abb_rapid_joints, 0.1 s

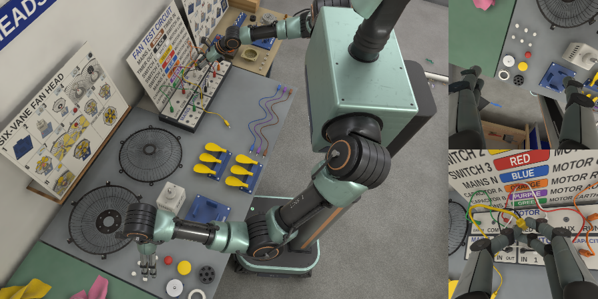R joints -16 46 88 45 -34 110, 478 -511 960, 62 -4 -78, -29 -94 -18, 0, tips 0 -10 143, 12 10 147, -12 -6 140. L joints 25 17 89 16 -114 90, 529 339 1080, 0 0 -100, 0 -100 0, 126, tips 0 75 145, 12 -74 147, -12 -74 147. Torso joints 930. Base. Camera 355 581 2070, -1 -51 -86, -100 -5 5
T_ROB_R: MoveAbsJ [-16.0,46.5,87.6,45.2,-33.9,109.9], vmax, fine, tool0;
T_ROB_R: g_MoveTo 0.0;
T_ROB_R: Set_thumb [0.0,-10.3,142.9];
T_ROB_R: Set_index [11.5,9.7,147.4];
T_ROB_R: Set_middle [-11.5,-6.5,140.2];
T_ROB_L: MoveAbsJ [25.1,16.7,88.6,16.5,-113.7,89.5], vmax, fine, tool0;
T_ROB_L: g_MoveTo 126.1;
T_ROB_L: Set_thumb [0.0,75.1,145.4];
T_ROB_L: Set_index [11.5,-74.1,146.5];
T_ROB_L: Set_middle [-11.5,-74.1,146.5];
Set_torso [930.5];
Set_base [0.0,0.0,0.0];

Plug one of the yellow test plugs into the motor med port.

T_ROB_R: MoveAbsJ [-5.9,35.9,73.0,48.1,-29.8,95.7], vmax, fine, tool0;
T_ROB_R: Set_thumb [0.0,14.0,128.4];
T_ROB_R: Set_index [11.5,-23.3,127.4];
T_ROB_R: Set_middle [-11.5,-16.9,133.1];
